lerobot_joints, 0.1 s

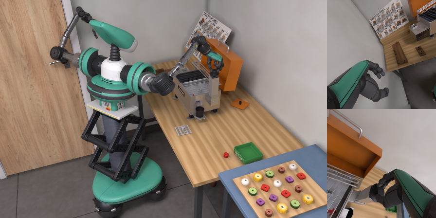R joints 68 130 -32 113 96 -83 44, 309 -550 379, -1 0 -100, 68 -74 -1, 18, tips 14 30 124, 24 61 125, 6 65 125, -10 42 56, -22 41 52. L joints 138 99 -70 121 113 -104 11, 305 367 402, 0 0 -100, -94 34 0, 35, tips 15 -22 124, 24 -72 126, 6 -72 125, -10 -41 66, -22 -39 60. Torso joints 205. Base. Camera -1174 -1253 1265, 66 48 -58, 57 -82 -4
{"right_j1.pos": 68.5, "right_j2.pos": 129.6, "right_j3.pos": -32.4, "right_j4.pos": 113.5, "right_j5.pos": 96.2, "right_j6.pos": -83.2, "right_j7.pos": 43.9, "right_grip.pos": 19, "right_thumb_x.pos": 14.4, "right_thumb_y.pos": 29.7, "right_thumb_z.pos": 124.2, "right_index_x.pos": 24.1, "right_index_y.pos": 61.4, "right_index_z.pos": 125.1, "right_middle_x.pos": 6.4, "right_middle_y.pos": 64.8, "right_middle_z.pos": 125.0, "right_ring_x.pos": -10.1, "right_ring_y.pos": 41.7, "right_ring_z.pos": 56.4, "right_little_x.pos": -21.7, "right_little_y.pos": 41.4, "right_little_z.pos": 51.5, "left_j1.pos": 137.5, "left_j2.pos": 99.3, "left_j3.pos": -70.2, "left_j4.pos": 121.1, "left_j5.pos": 112.7, "left_j6.pos": -104.0, "left_j7.pos": 11.0, "left_grip.pos": 37, "left_thumb_x.pos": 15.3, "left_thumb_y.pos": -21.5, "left_thumb_z.pos": 124.3, "left_index_x.pos": 23.8, "left_index_y.pos": -71.9, "left_index_z.pos": 125.7, "left_middle_x.pos": 6.3, "left_middle_y.pos": -71.8, "left_middle_z.pos": 125.4, "left_ring_x.pos": -10.2, "left_ring_y.pos": -40.6, "left_ring_z.pos": 66.3, "left_little_x.pos": -21.6, "left_little_y.pos": -38.7, "left_little_z.pos": 59.5, "t1.pos": 205.0, "forward.pos": 0.0, "left.pos": 0.0, "turn_left.pos": 0.0}

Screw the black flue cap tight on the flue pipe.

{"right_j1.pos": 54.3, "right_j2.pos": 131.7, "right_j3.pos": -23.6, "right_j4.pos": 113.6, "right_j5.pos": 92.3, "right_j6.pos": -92.1, "right_j7.pos": 73.7, "right_grip.pos": 4, "right_thumb_x.pos": 17.8, "right_thumb_y.pos": 52.5, "right_thumb_z.pos": 116.5, "right_index_x.pos": 21.9, "right_index_y.pos": 50.4, "right_index_z.pos": 121.5, "right_middle_x.pos": 5.9, "right_middle_y.pos": 53.0, "right_middle_z.pos": 120.1, "right_ring_x.pos": -10.1, "right_ring_y.pos": 42.0, "right_ring_z.pos": 55.7, "right_little_x.pos": -21.2, "right_little_y.pos": 40.8, "right_little_z.pos": 52.1, "left_j1.pos": 137.5, "left_j2.pos": 99.3, "left_j3.pos": -70.2, "left_j4.pos": 121.0, "left_j5.pos": 112.7, "left_j6.pos": -104.0, "left_j7.pos": 10.9, "left_grip.pos": 37, "left_thumb_x.pos": 15.4, "left_thumb_y.pos": -20.9, "left_thumb_z.pos": 124.4, "left_index_x.pos": 23.7, "left_index_y.pos": -72.0, "left_index_z.pos": 125.7, "left_middle_x.pos": 6.3, "left_middle_y.pos": -71.9, "left_middle_z.pos": 125.3, "left_ring_x.pos": -10.2, "left_ring_y.pos": -40.7, "left_ring_z.pos": 65.8, "left_little_x.pos": -21.3, "left_little_y.pos": -38.7, "left_little_z.pos": 59.6, "t1.pos": 205.0, "forward.pos": -0.2, "left.pos": 0.0, "turn_left.pos": 0.0}
